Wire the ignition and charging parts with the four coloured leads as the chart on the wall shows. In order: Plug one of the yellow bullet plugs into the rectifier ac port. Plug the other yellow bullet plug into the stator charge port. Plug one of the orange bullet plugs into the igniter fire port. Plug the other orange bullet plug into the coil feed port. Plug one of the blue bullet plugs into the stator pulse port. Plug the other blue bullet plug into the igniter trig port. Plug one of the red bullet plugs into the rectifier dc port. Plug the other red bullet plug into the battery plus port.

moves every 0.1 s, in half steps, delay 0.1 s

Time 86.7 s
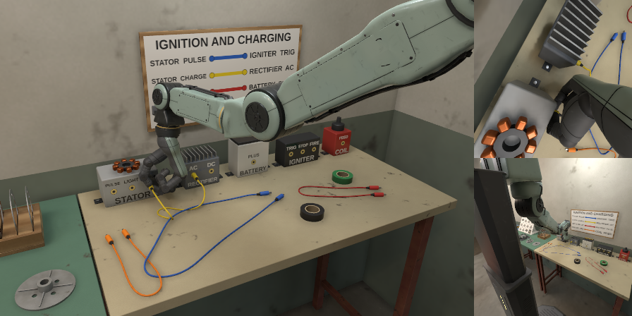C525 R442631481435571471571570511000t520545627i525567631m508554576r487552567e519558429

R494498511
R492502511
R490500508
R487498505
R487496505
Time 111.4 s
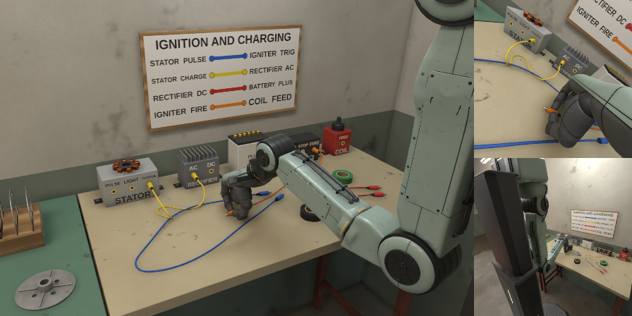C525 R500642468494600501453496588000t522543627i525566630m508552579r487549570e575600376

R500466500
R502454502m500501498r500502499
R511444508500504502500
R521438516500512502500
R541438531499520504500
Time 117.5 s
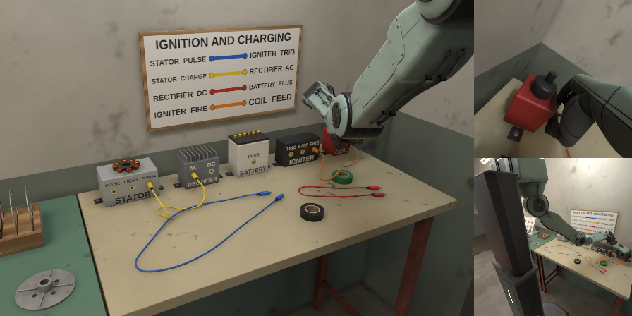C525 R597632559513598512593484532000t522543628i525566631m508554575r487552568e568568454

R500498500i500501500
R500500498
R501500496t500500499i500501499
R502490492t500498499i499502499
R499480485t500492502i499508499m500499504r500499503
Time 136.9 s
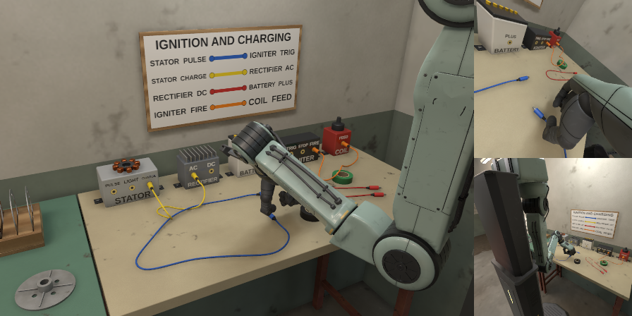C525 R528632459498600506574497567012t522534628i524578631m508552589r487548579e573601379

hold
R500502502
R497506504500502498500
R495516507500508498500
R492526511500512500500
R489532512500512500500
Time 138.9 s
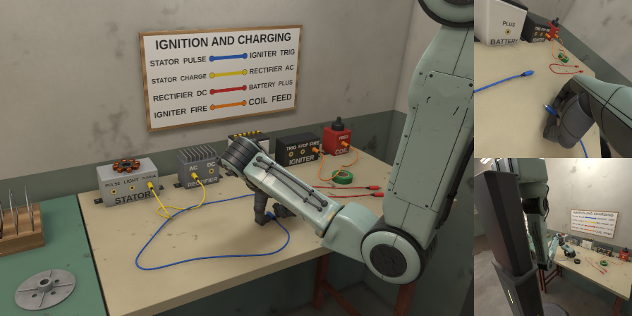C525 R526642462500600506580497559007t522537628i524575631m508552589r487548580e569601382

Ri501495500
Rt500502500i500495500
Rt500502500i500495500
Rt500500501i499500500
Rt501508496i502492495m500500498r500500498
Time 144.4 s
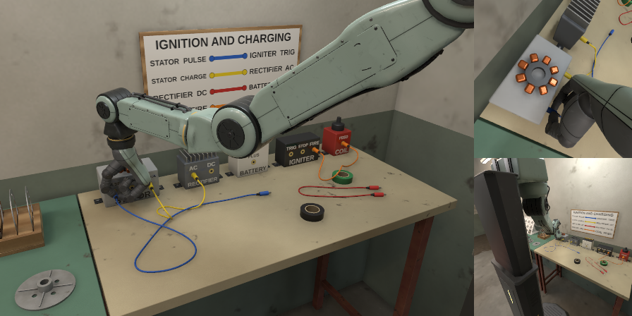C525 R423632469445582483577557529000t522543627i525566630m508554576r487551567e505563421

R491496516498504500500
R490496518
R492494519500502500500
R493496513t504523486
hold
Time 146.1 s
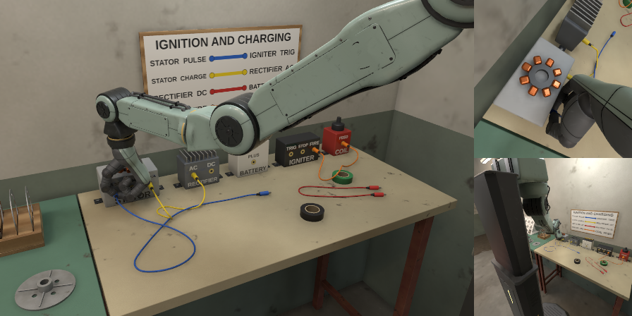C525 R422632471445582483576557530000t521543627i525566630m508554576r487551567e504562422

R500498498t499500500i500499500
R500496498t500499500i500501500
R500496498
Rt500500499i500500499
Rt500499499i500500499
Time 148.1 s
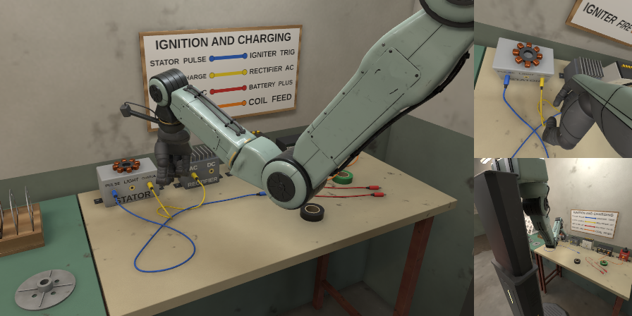C525 R458620467494591460504540592015t522532629i523581631m508553589r487548580e528585412

R546500523510438502500
R545500521510438502500
R545498521509440504500
R544500523509440506500
R544500523509438506500
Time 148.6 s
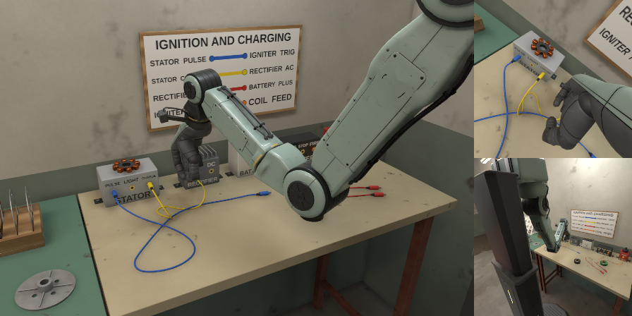C525 R472620473512595471451531581015t522532629i523581631m508553589r487548580e539589412

R547500522509438506500
R544500523507440507500
R545500521504440509500
R545500521504438509500
R545500521504438509500
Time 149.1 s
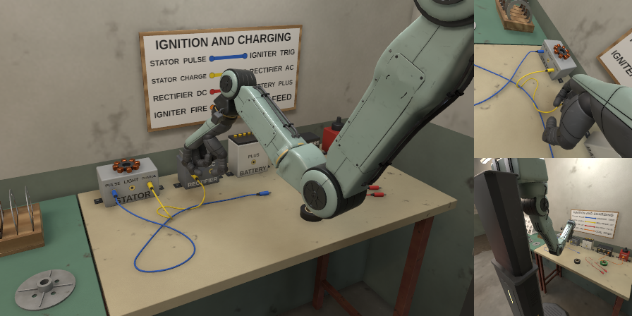C525 R484620480517598487411521541015t522532629i523581631m508553589r487548580e548591414

R545500521502440509500
R547500522500440510500
R544500523498440510500
R544500523498438510500
R547502522498438510500
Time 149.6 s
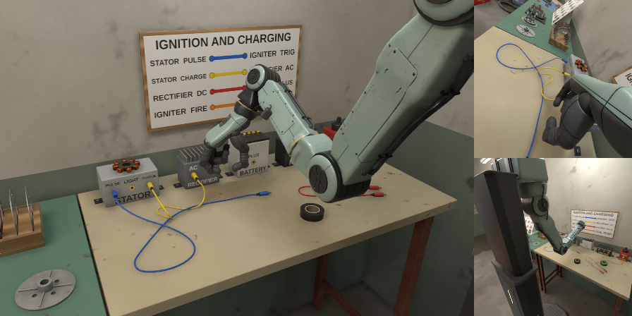C525 R496620487512599497402511484015t522532629i523581631m508553589r487548580e552589423

R549508518504444511500
R552514516515454515500
R554520515523462517500
R556528513526464513500
R547530511525468507500
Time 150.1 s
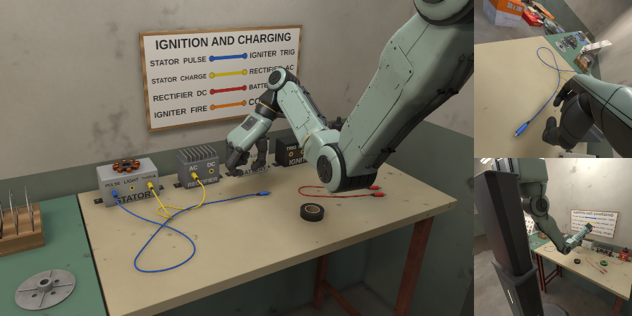C525 R510624493497599512419505442015t522532629i523581631m508553589r487548580e557587429

R533526509520474500500
R522520504513482498500
R510512502506490499500
R504504501502496498500
hold
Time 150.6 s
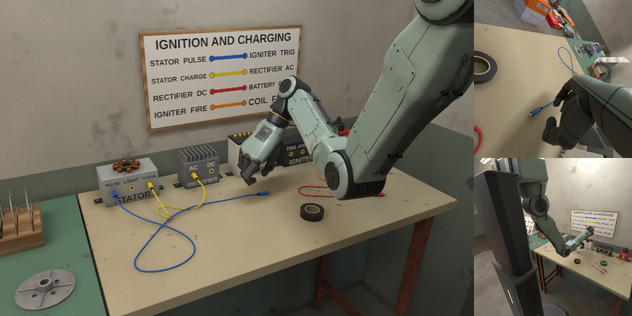C525 R517630495491597525431512429015t522532629i523581631m508553589r487548580e561589425

hold
R500500500
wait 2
R500502500e500492498
Re501482496
Re501476494
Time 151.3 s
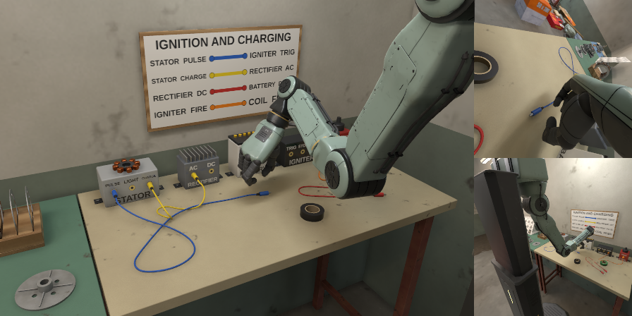C525 R517630495492597524431512429015t522532629i523581631m508553589r487548580e561588425

Re501472494
Re501468494
Re501466494
Re501468494
Re501472496
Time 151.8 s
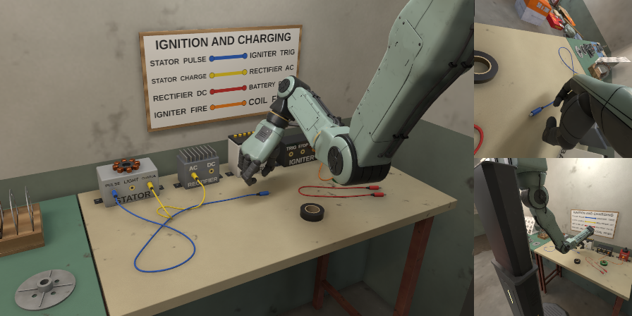C525 R517630495492597524431512429015t522532629i523581631m508553589r487548580e561580424

R500498500e501478496
Re500486498
R500498500
hold
hold
hold
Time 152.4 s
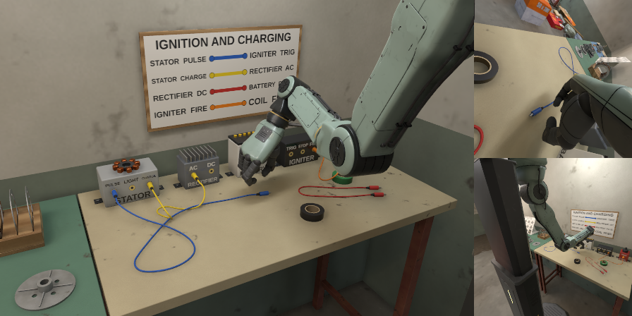C525 R517630495492597524431512429015t522532629i523581631m508553589r487548580e561575423

R500500500498500500500
R500500500496498497500
R500500502491492496500
R500502500483486495500
R498504502477482491500
R498504502474480489500
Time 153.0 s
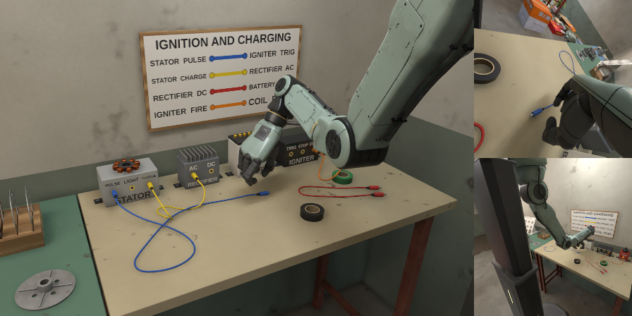C525 R517630495493598517435509424015t522532629i523581631m508553589r487548580e559572429

R500502502476480489500
R500502502480484490500
R498500500485488491500
R500498500491494494500
hold
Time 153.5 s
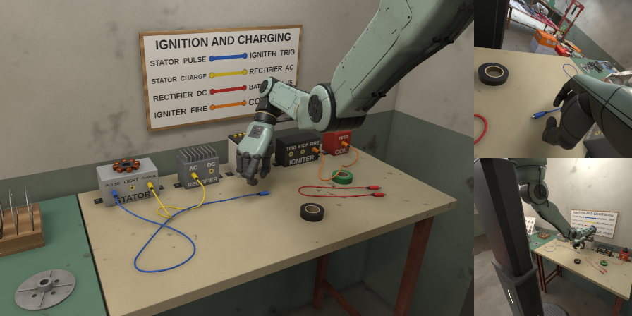C525 R517631494502600496449498414015t522532629i523581631m508553589r487548580e552559445

hold
hold
Ri500499500
R500502498500498500500t500501500
R502506498500494500500
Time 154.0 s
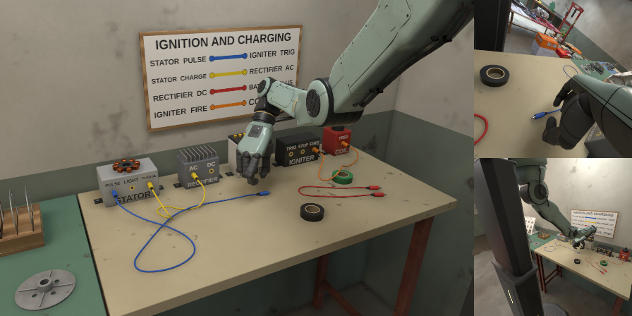C525 R517631494503600494449497414015t522532629i523580631m508553589r487548580e552558446

R505512495500488500500
R507518493500482500500
R510526492500478500500
R510530492500478500500
R507530495500484500500
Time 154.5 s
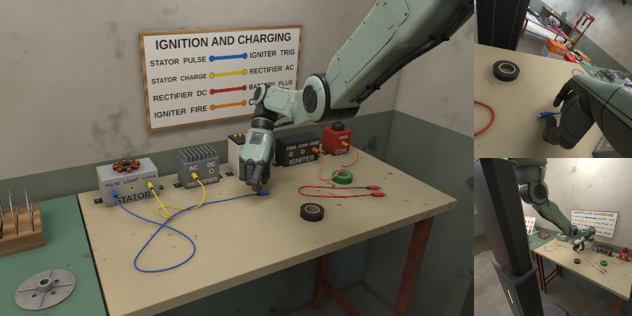C525 R519636492504600495463496407014t522533629i523580631m508553589r487548580e550556448

R503524496500490500500
R500516498
R500512498
R500508500
hold
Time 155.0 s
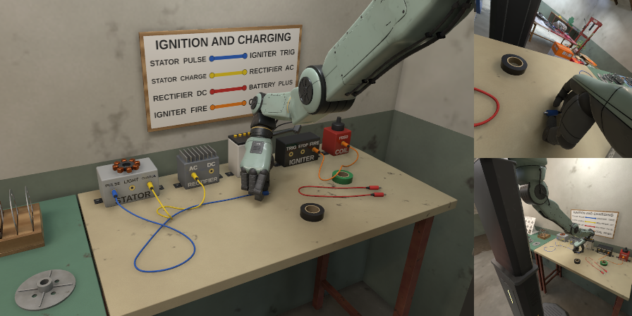C525 R520642491504600495469496405014t522533629i523580631m508553589r487548580e548553450

hold
Ri500498500
Rt500504500i501495500
Ri501495500
Ri500495500
Rt500502500i500495500
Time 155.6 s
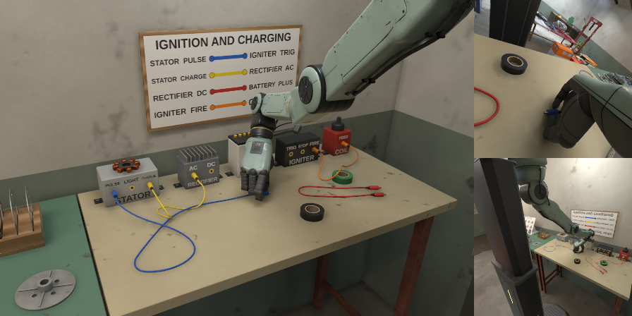C525 R520642492504600495469496405008t522536628i524575631m508553589r487548580e548552451

Rt500502500i500495500
Rt500502500i501495500
Rt500503500i501495500
Rt500499500i500499500
Rt501508496i501492495m500500499r500500498
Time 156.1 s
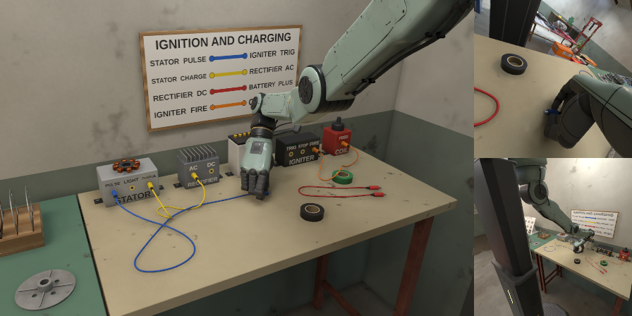C525 R520642491504600495469496405003t522539629i525569631m508553589r487548580e548552451

Rt502517491i503483489m500500496r500500496
Rt503525485i505478484
Rt503522488i504479486m500500496r500500496
Rt503523487i504477485m500500496r500500497
Rt503523488m500500496r500500497
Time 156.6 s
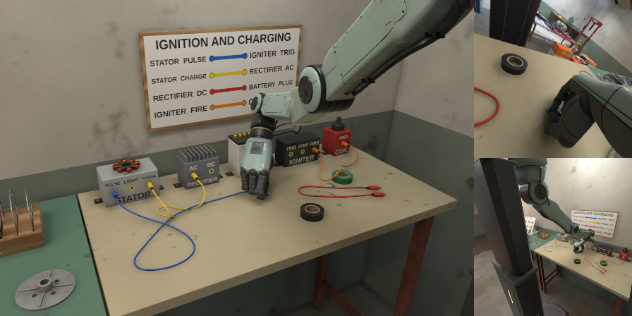C525 R520642492504600495469496405000t523543626i525567629m508553585r487548575e548552451

Rm500500496r500501497
Rt503523487m500500496r500501497
hold
Rm500500497r500501497
hold
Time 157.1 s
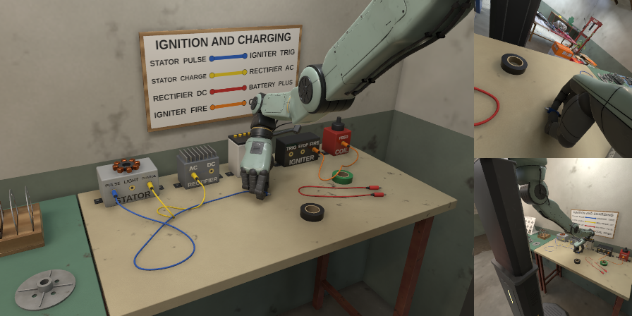C525 R520642492504600495469496405000t523543627i525566630m508553579r487549571e548552451

R500498500m500501498r500501498
R500494500m500501498r500501498
R500484500
R500476500502500500500
R502480500508504502500
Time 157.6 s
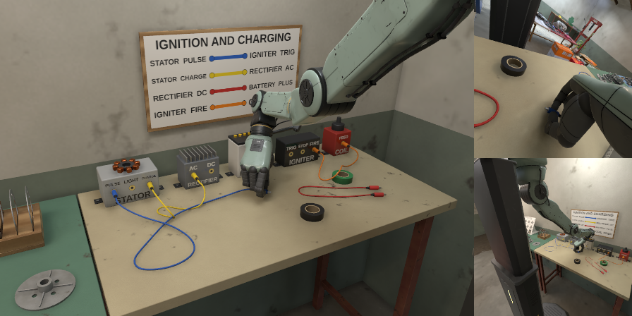C525 R520639492504600495469497405000t523543627i525566630m508554576r487551567e548554450

R502484498513508505500
R500486498515508505500
R500486498515508505500
R500488500515508505500
R502488500515508505500
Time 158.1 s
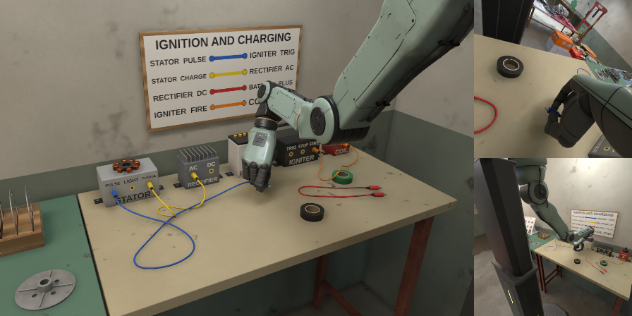C525 R520635492500600508463508408000t523543627i525566630m508554576r487551567e553565438

R502486500515508505500
R505480503515512505500
R511468508513522507500
R521460516505534507500
R532464525491544504500
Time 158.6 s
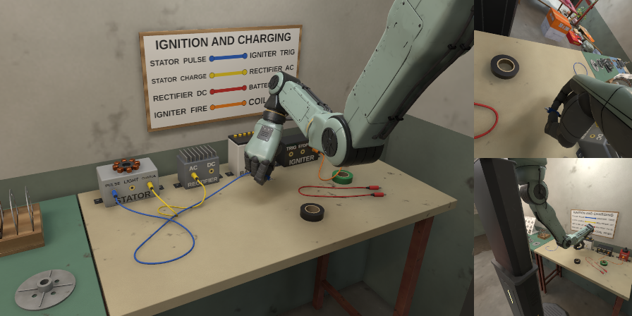C525 R522628494497598522448517416000t523543627i525566630m508554576r487551567e558572428

R537474532480548500500
R537480532472548496500
R531488527468546496500
R522492521469546494500
R518496514475548493500
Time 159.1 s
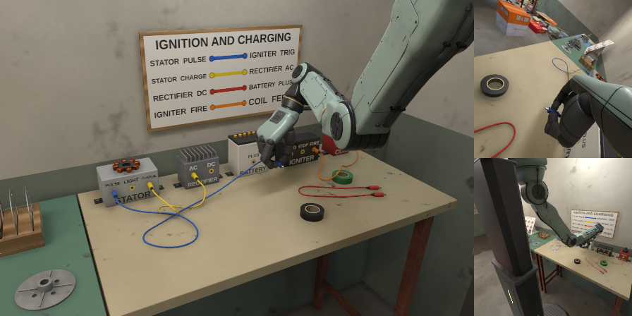C525 R531622501504600499416503445000t523543627i525566630m508554576r487551567e564568437

R514498511487556495500
R513500509495562495500
R513500507497562495500
R511500506496562497500
R511500508495564497500
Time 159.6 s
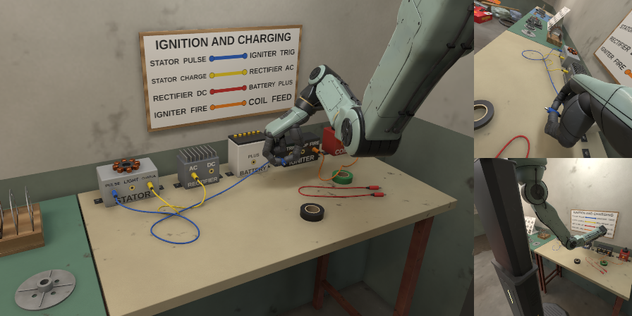C525 R535622503504599485400503498000t523543627i525566630m508554576r487551567e568570434

R513500509495564497500
R513500509494562499500
R511500506494562501500
R513502505496562499500
R513502505496564499500i506477483r500501500
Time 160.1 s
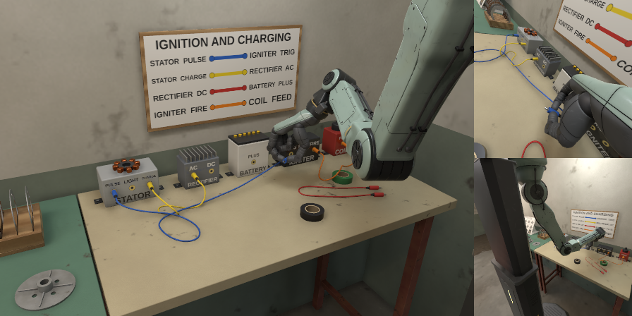C525 R537622505494598479417507555000t523543627i525566630m508554576r487551567e571577421

R511500506494564501500
R511500506495562503500
R511500506495562503500
R511500504495562503500
R511500504495562503500
